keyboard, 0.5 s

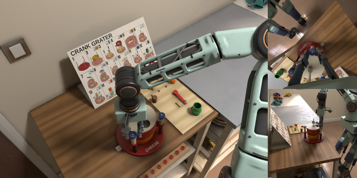R -39 724 394, 0 100 0, -99 0 -11, 33. Base. Camera 889, -4 77 64, 100 5 0

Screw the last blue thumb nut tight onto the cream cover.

> e33 x15
